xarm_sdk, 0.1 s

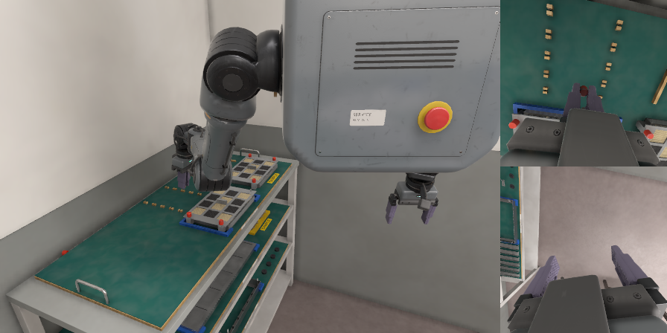R 283 -220 101, 20 0 -98, 1 -100 0, 94. L 531 519 81, 6 17 -98, 94 -35 0, 15. Base. Camera -570 177 656, 91 7 -41, 6 -100 -3
right.set_servo_cartesian([282.7, -219.8, 101.0, 179.9, -11.4, 0.4])
right.set_gripper_position(850)
left.set_servo_cartesian([531.4, 519.1, 81.5, -179.8, -10.1, 69.5])
left.set_gripper_position(132)
base.move(0.0, 0.0, 0.0)

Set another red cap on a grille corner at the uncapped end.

right.set_servo_cartesian([282.9, -219.6, 101.1, 179.9, -11.4, 0.4])
left.set_servo_cartesian([550.6, 471.9, 81.5, -180.3, -9.9, 69.6])
left.set_gripper_position(0)
base.move(0.1, 0.0, 0.0)
